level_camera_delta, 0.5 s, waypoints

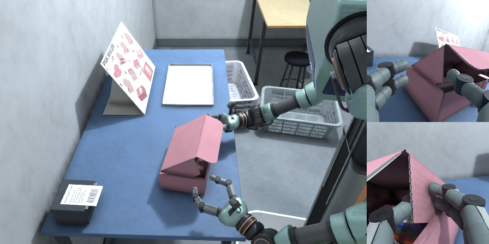R 52 769 877, -94 -12 -31, -33 15 93, 4, tips 0 -10 147, 12 8 147, -12 14 148. L 47 750 581, -66 -12 74, 75 -16 65, 52, tips 0 35 145, 12 -34 146, -12 -35 146. Base. Camera 877, -2 65 76, 100 2 0

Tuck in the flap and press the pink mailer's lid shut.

R500501500500499500496t500506498i500496499m500493498 L492484508483522499524t500513500i500487500m500488500 B500500500
